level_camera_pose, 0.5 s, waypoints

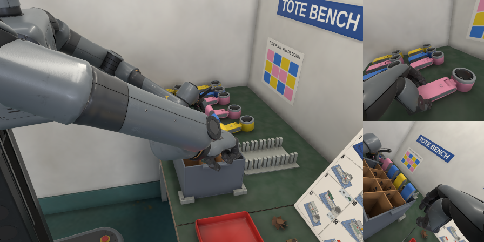R 100 439 551, 27 94 22, 74 -35 58, 18, tips 17 29 123, 25 64 124, 6 64 124, -13 41 66. L 116 592 1090, 50 86 9, 17 1 -99, 34, tips 16 -21 123, 26 -71 125, 6 -71 124, -13 -41 63. Base. Camera 1403, 0 50 87, 100 1 0
R525610388527594522574465558018t500500500i500500500m500500500r500500500 L529648523550586509517501401034t500500500i500500500m500500500r500500500 B500500500

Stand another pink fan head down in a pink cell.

Rr500500499 L527625515552584516486527405019t504467489i498519495m500514495r500499496
